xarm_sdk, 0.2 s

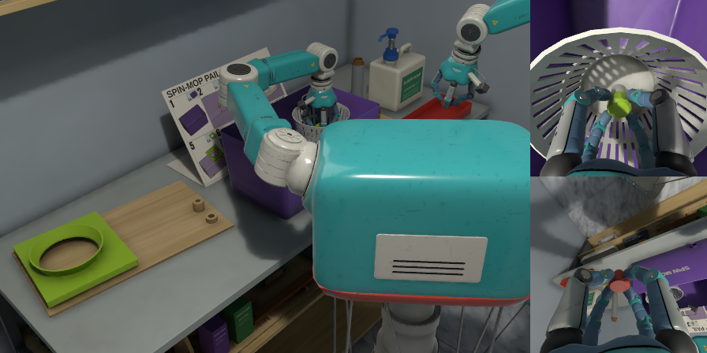R 381 -95 309, 26 12 -96, 30 93 20, 21, tips 0 -17 122, 18 0 123, 0 17 122, -17 0 122. L 552 217 135, 0 0 -100, -19 98 0, 34, tips 0 24 123, 23 0 123, 0 -23 123, -23 0 123. Base. Camera -936 163 961, 82 13 -55, 12 -99 -5
right.set_servo_cartesian([381.0, -95.5, 309.1, 168.2, 11.9, 159.7])
right.set_gripper_position(141)
right.move_thumb(0.0, -17.1, 122.3)
right.move_index(17.9, 0.0, 122.5)
right.move_middle(0.0, 17.2, 122.4)
right.move_ring(-16.5, 0.0, 122.3)
left.set_servo_cartesian([552.1, 217.4, 135.2, 179.9, 0.1, -169.3])
left.set_gripper_position(227)
left.move_thumb(0.0, 24.1, 122.9)
left.move_index(23.2, 0.0, 123.1)
left.move_middle(0.0, -22.9, 122.8)
left.move_ring(-22.5, 0.0, 123.1)
base.move(0.0, 0.0, 0.0)

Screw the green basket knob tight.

right.set_servo_cartesian([380.8, -95.4, 309.1, 168.2, 11.9, 159.7])
right.set_gripper_position(39)
right.move_thumb(2.0, 10.9, 102.3)
right.move_index(-22.1, -5.0, 88.5)
right.move_middle(9.0, -16.8, 96.3)
right.move_ring(13.5, -6.0, 102.3)
left.set_servo_cartesian([551.9, 217.7, 130.7, 179.9, 0.1, -176.3])
left.set_gripper_position(181)
left.move_thumb(0.0, 20.2, 122.9)
left.move_index(18.2, 0.0, 123.1)
left.move_middle(0.0, -18.8, 122.9)
left.move_ring(-24.3, 0.0, 123.3)
